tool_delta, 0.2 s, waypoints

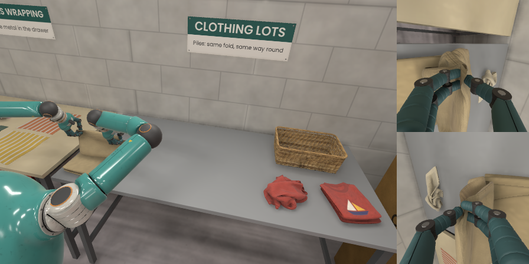R -379 669 1001, 15 81 56, -20 58 -79, 0, tips 0 -8 144, 12 5 145, -12 9 146. L -610 668 1062, 14 81 56, 20 -58 79, 1, tips 0 10 144, 12 -10 144, -12 -7 146. Base. Camera 828, 2 52 85, 100 -4 0

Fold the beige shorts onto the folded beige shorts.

R500524501495501500500t500523486i500482491m500481490 L500476501506501500499t500479487i500514493m500517491 B500500500
